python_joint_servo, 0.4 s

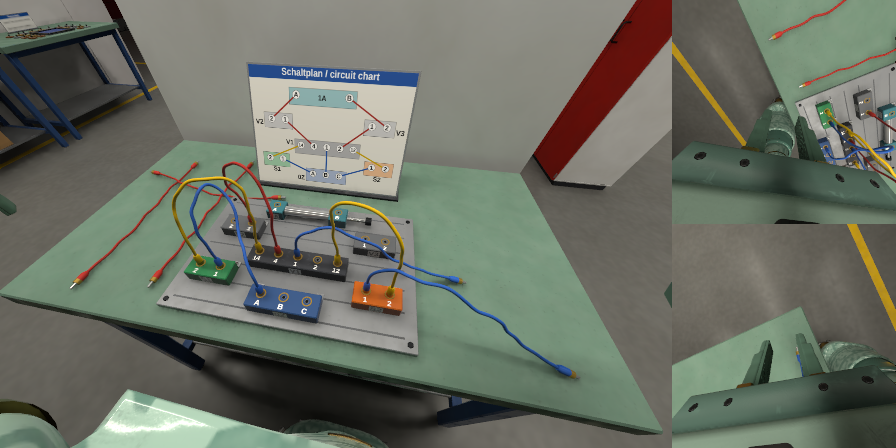R joints 118 78 -108 133 141 -144 -150, 328 -409 178, -7 -41 -91, -98 18 0, 34. L joints 68 113 -43 115 155 -129 -69, 264 518 278, 1 -1 -100, 82 -57 1, 34. Torso joints 345. Base. Head 12 47. Camera 142 16 500, 66 14 -74, 21 -98 0
right.servo_j([2.064, 1.358, -1.893, 2.321, 2.466, -2.521, -2.619])
right.gripper.move(0.034)
left.servo_j([1.190, 1.965, -0.753, 2.015, 2.705, -2.244, -1.206])
left.gripper.move(0.034)
torso.move(0.345)
base.move(0.000, 0.000, 0.000)
head.move(0.210, 0.826)

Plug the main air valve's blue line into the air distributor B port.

right.servo_j([2.064, 1.360, -1.893, 2.323, 2.465, -2.521, -2.620])
left.servo_j([1.189, 1.965, -0.752, 2.015, 2.706, -2.245, -1.205])
base.move(-0.001, -0.003, 0.056)
head.move(0.208, 0.826)
